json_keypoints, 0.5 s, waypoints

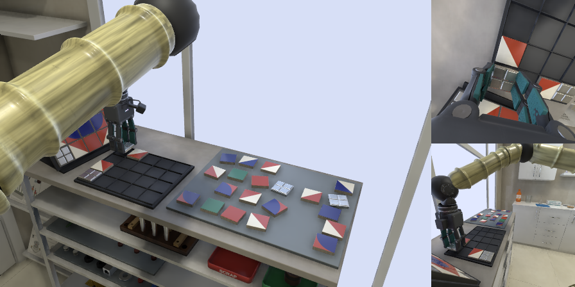R 877 -154 45, 0 0 -100, -95 30 0, 48. Camera -93 -598 630, 86 13 -50, 15 -99 1
{"arm": {"points": [877.5, -154.4, 165.0, 909.2, -164.5, 44.9, 844.8, -144.4, 45.1]}}

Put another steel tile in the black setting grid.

{"arm": {"points": [877.9, -154.1, 150.7, 907.7, -163.3, 30.7, 847.9, -144.7, 30.7]}}
